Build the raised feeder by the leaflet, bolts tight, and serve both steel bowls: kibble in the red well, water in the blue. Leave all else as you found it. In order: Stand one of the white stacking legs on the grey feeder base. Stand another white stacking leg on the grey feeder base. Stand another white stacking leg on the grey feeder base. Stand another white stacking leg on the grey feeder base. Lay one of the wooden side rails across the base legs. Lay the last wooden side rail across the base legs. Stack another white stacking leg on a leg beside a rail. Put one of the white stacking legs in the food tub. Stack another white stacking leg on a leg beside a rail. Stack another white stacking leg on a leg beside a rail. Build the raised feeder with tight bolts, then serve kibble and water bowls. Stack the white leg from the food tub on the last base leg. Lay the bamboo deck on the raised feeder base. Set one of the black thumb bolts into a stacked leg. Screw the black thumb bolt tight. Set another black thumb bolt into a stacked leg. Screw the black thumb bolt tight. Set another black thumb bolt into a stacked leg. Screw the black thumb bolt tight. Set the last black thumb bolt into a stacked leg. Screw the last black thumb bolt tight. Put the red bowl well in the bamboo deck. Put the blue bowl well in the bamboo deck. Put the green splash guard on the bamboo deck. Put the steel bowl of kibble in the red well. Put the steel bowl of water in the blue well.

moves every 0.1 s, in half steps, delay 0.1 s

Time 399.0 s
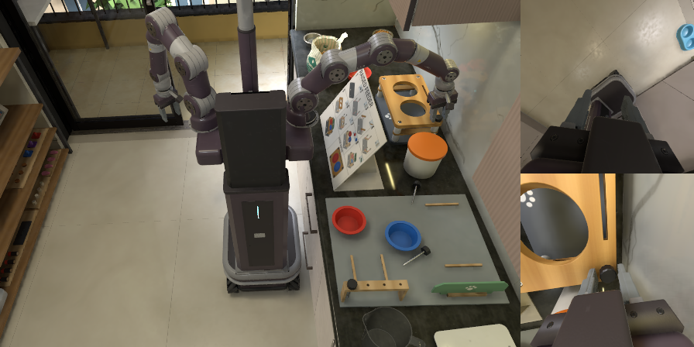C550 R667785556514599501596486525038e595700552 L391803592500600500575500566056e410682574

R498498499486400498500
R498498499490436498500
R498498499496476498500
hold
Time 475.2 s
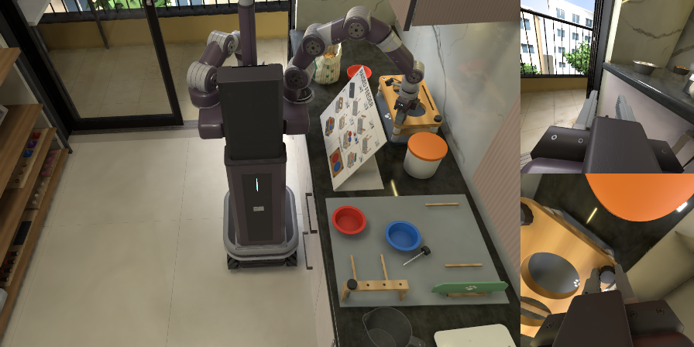C550 R629785554500600500430499428028e576686571 L499817703547499588589500453036e469749646

R496498503504606497500
R496498503504606497500
R498498504504602497500
R497498501500488500500
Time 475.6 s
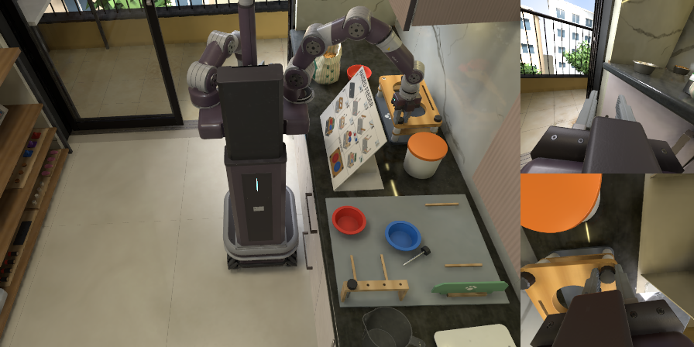C550 R629785554499600500400499496028e576686571 L499817703547499589589500453036e469749646

hold
hold
hold
R497498501500496500500
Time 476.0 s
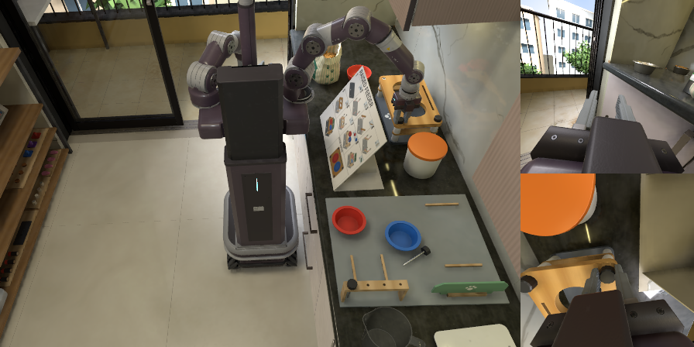C550 R629785554499600500400499492028e576686571 L499817703547499589589500453036e469749646

R497498501500498500500
R497498501500522500500
R497498501500546500500
R498498499500542500500
hold
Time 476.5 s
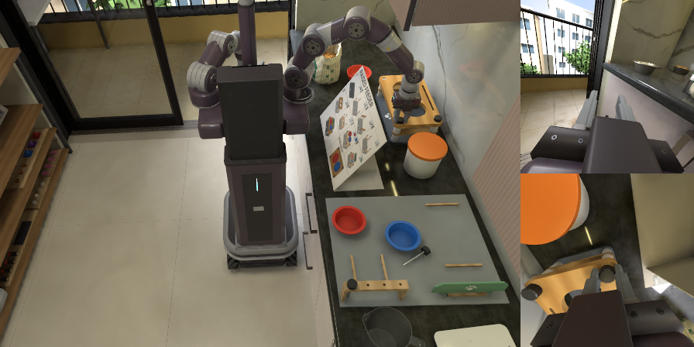C550 R629785555499600500401499510029e576686571 L499817703547499589589500453036e469749646

hold
hold
R496498498500506500512
hold
hold
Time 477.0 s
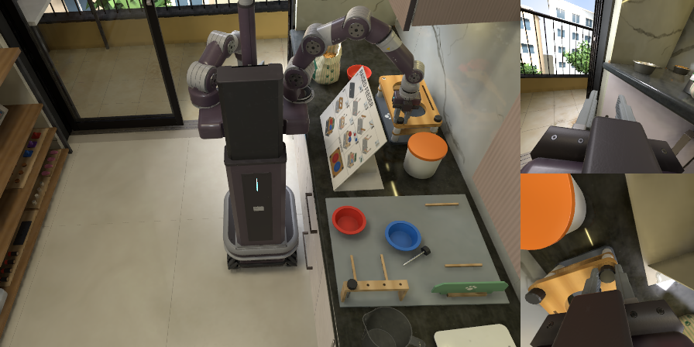C550 R629785555499600500401499514030e576686571 L499817703547499589589500453036e469749646

hold
R500488500
R498466499
R496452509500496500482
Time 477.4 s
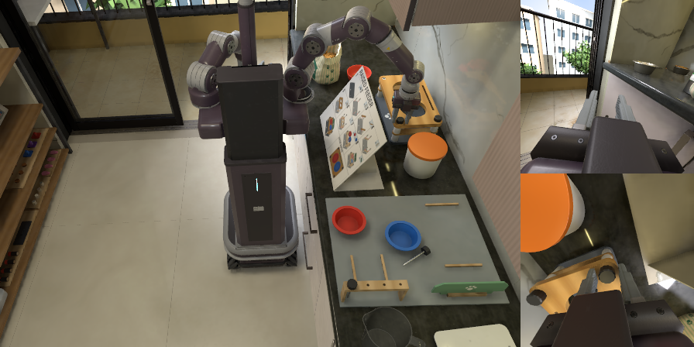C550 R629785554499600500401499516040e576686571 L499817703547499588589500453036e469749646

R492450527500492500500
R488462552500484500500
R486482580500474500500
R482498598500466500500
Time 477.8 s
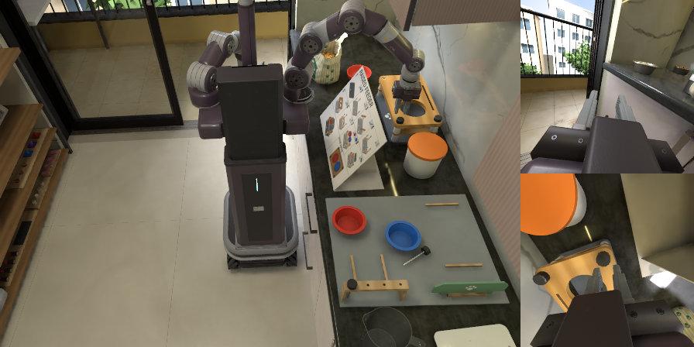C550 R628776560499600500400500510022e571681575 L499817703546499589589500454036e469749646

R480502606502464501500
R480502606502462501500
R480500603502462501500
R479498601502464501500
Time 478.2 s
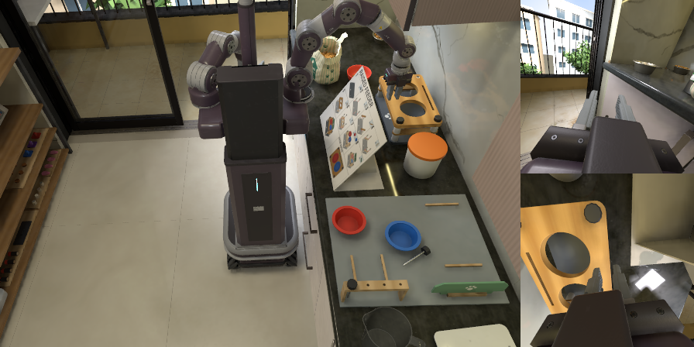C550 R624776581499600499401499484022e567678584 L499817703546499589589500454036e469749646

R472494595502470501500
R467488593503476499500
R456482592503480499500
R442484585502482501500
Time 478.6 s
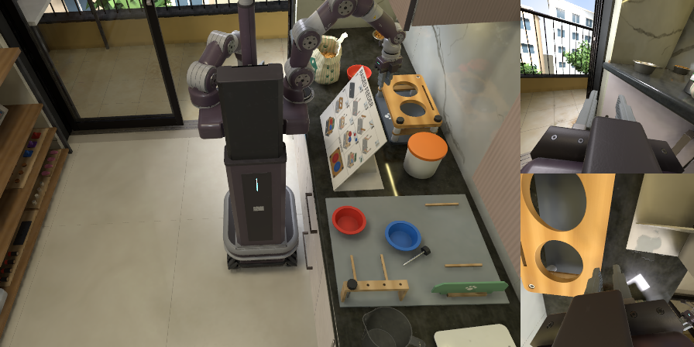C550 R619775602500600499407499463022e563677592 L499817703546500589589500454036e469749646

R424496572504482502500
R411510557504480502500
R403522540502480501500
R398530522502484501500
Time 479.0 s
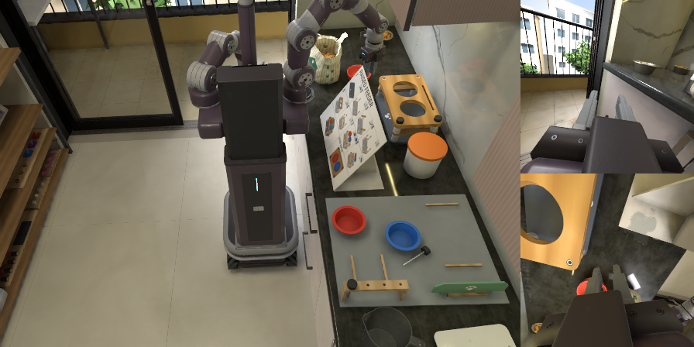C550 R604774617500600499413500450022e553674595 L499817703546500589589500454036e469749646

R396536508
R399540494504502502500
R402542482503510504500
R413538478501512503500
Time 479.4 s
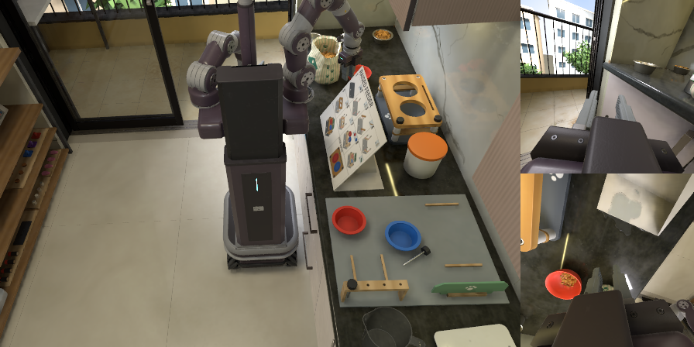C550 R583781620501600500416501445022e543672594 L499817703547499589589500453036e469749646

R433530482502510501500
R458518486
R479508492
R493500497499500502500
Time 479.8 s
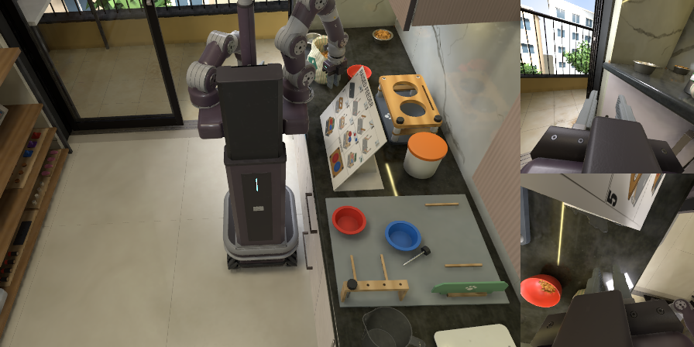C550 R569788616501600500413501451022e538673592 L499817703547499589589500453036e469749646

hold
hold
R498496499 L498494499
R498484499e502484501 L498482499e500484500
